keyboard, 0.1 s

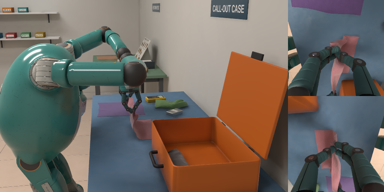R -62 471 1442, 6 100 0, -99 6 -14, 0, tips 0 -9 145, 12 4 146, -12 4 146. L -92 472 1656, 7 100 1, 99 -7 15, 0, tips 0 5 144, 12 1 142, -12 -6 147. Base. Camera 1419, 0 27 96, 100 1 0

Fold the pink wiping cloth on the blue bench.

R> a6 f4 s1 L> a6 f4 s1
